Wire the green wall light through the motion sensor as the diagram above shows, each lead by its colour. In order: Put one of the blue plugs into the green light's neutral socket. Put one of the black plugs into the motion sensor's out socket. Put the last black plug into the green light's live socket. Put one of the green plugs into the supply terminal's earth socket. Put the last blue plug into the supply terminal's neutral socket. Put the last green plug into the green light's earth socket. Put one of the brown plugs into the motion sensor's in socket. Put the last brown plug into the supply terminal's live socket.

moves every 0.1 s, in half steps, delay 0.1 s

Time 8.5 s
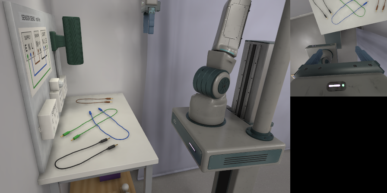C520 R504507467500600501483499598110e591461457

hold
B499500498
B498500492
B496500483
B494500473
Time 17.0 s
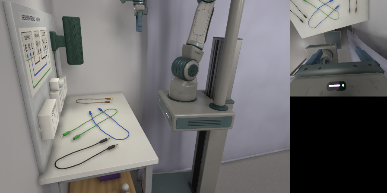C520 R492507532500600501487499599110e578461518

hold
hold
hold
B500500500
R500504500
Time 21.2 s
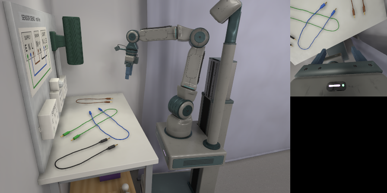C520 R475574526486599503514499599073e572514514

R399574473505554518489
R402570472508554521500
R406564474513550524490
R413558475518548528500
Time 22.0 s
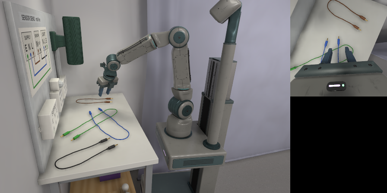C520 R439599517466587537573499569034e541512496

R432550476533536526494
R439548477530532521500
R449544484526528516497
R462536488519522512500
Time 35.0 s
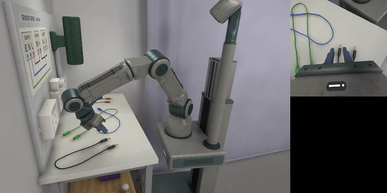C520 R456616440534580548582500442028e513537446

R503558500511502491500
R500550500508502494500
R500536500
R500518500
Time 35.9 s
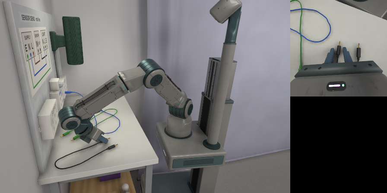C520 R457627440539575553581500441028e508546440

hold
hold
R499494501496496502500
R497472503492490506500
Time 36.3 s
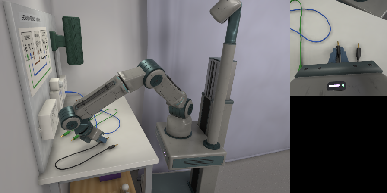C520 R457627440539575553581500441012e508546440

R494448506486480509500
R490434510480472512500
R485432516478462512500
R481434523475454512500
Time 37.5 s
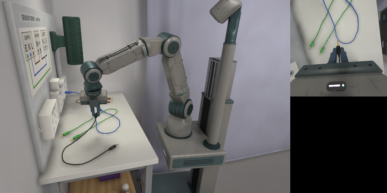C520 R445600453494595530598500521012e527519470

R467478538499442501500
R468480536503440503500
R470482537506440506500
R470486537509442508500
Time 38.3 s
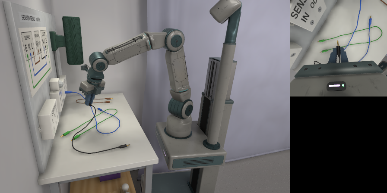C520 R432592467466592520552501585012e533514483

R465498533509446522500
R462500531505446524500
R460504528502448524500
R458508524500450523500
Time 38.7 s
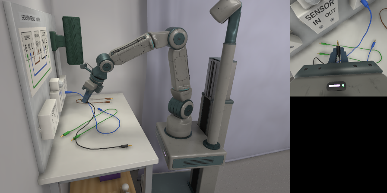C520 R425592474448585509517500599012e537513489

R457510519500452520500
R455510518500458517500
R456512514502464513500
R463512506500472508500
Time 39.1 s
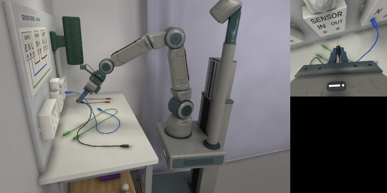C520 R417594478437577490485501599012e534513492

R473508502499480504500
hold
R496500499
hold
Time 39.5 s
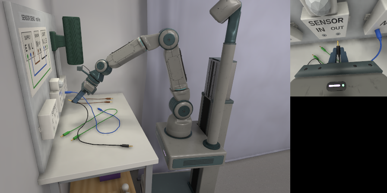C520 R411596479436574480471501596012e529514494

hold
R500500500498500493500
R500498500493498485500
R497496500488498478500
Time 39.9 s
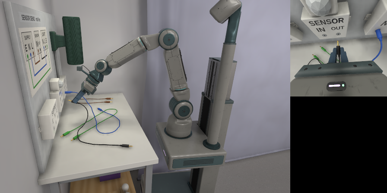C520 R411596479437575480471501596012e528514494

R497496500484498471500
R499494499482496466500
R499494499482494466500
R499494501482494469500
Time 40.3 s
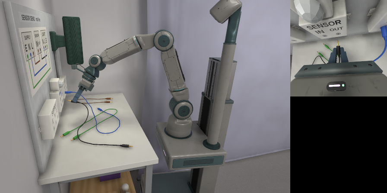C520 R411595479452583471470516594012e522516494

R500496500485494472500
R500498500488496478500
R500498500493496485500
R500498500496498493500
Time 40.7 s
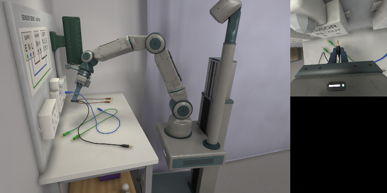C520 R411594479470587461472531591012e513520496

hold
hold
R492500500500498497500
R483502500501498496500
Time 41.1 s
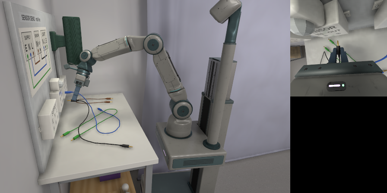C520 R411594479473587459472534590012e512521496

R476502499503498494500
R479500496503498494500
R482500496
R483500495
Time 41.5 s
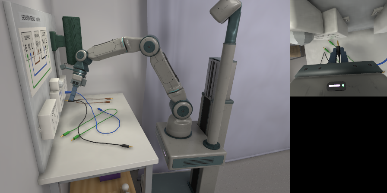C520 R407594479477589460472534590012e507524496

R483500495
R481498493
R481502493
R480500492499502501500
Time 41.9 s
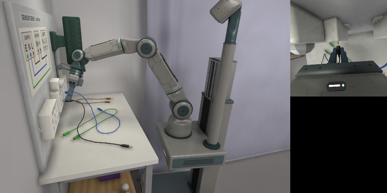C520 R404594478478589460472534590012e503526495

R483500495
hold
hold
R496500499499500504510
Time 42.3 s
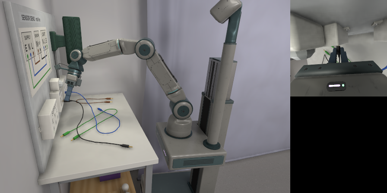C520 R402594478479589460472534590012e501527495

R503498500499500504507
R521500507
R540498513500502503495
R538502512499504507500
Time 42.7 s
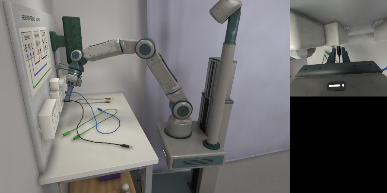C520 R403594478478589459472534590019e503526495

R527506506497504511500
R513506504497502509500
hold
hold
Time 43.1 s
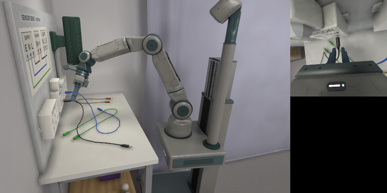C520 R409595479472587459472534590017e511521496

R500500500500500500483
hold
hold
hold
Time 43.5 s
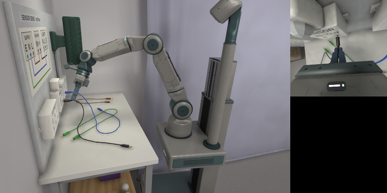C520 R409594480471586459472534590003e511521497

R499504499
hold
hold
R496504496500500497500
R491504495
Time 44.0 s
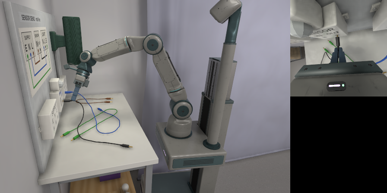C520 R409594480471586458472534590003e511521497

R487504493
R484506490
R480508489500502503500
R477508486499502504500
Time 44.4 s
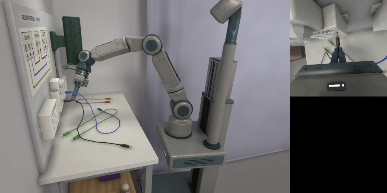C520 R409594480473587459472534590003e510522496

hold
hold
R487508490500502503500
R494506494499500501500
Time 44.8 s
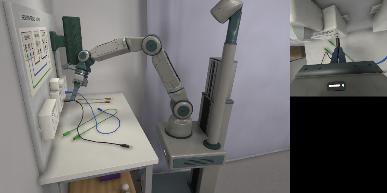C520 R408594480473587459472534590003e509522496

R497506494499500501500
hold
R496506496
hold
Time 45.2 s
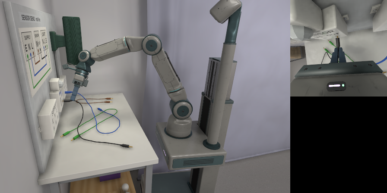C520 R408594480473587459472534590003e510522496

hold
R497502497500500500521
R500498500501500501500
R500494503504502507500
R499490504507504515500
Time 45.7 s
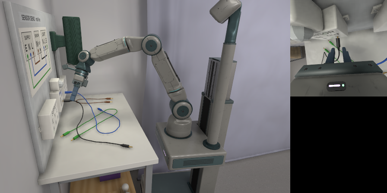C520 R408594479473587459472534590024e510522496

R490494502513506524500
R483500498516506529500
R479502493518506531500
R481502491518504531500
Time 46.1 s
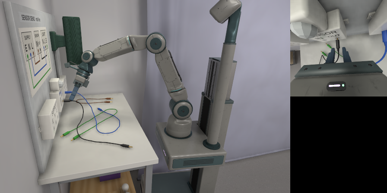C520 R406593479459585466471523593024e515519495

R481500491518504531500
R486500492516502529500
R487500496512502522500
R491502497507500515500
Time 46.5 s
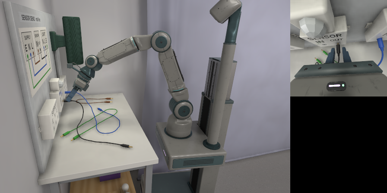C520 R403593478442578477470506595024e520517493

hold
R499500499502500504500
hold
hold
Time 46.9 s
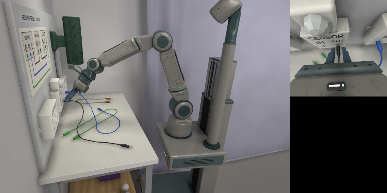C520 R402593477436574480470500595024e521517493

hold
R499504499501500499494
R499506499
hold
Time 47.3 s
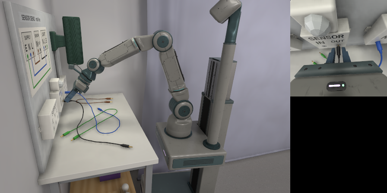C520 R402594477436574480470500596018e521517493

hold
R500500500499500499482
hold
R499500499500500500500
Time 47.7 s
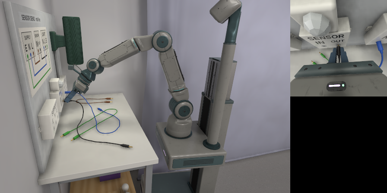C520 R401594477436575480470500596012e521517492

R497500497
R491500495500500503500
R486502495
R480502492
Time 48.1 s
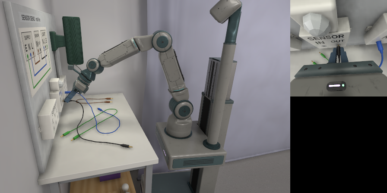C520 R401594477436575481471500596012e521517492

R476502491499500504500
R473502488
R470502488
hold
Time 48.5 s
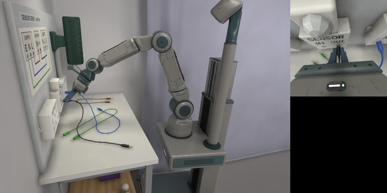C520 R401594477437575481471500596012e519518492

R483502492499500504500
R493502496499500501500
hold
R494500497
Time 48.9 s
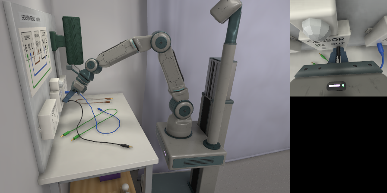C520 R400594477437575481471500596012e519518492

hold
R493500496
hold
R494500497
R499500499
R500500500
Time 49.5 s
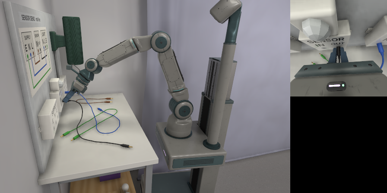C520 R400594477437575481471500596012e519518492

R501498501
hold
hold
R500498500500500503513
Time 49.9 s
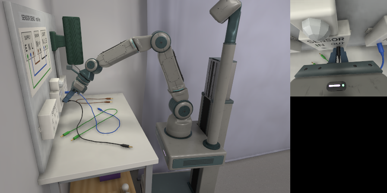C520 R400594477436575480471500596012e519518492

hold
hold
R500500500500500500500
R508494500500496500500
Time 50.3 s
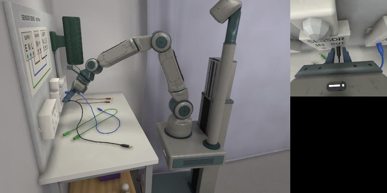C520 R400594477436574480471500596025e520517492

R523482500501488499500
R538470498501476496500
R549464492503464494500
R553464482504456493500
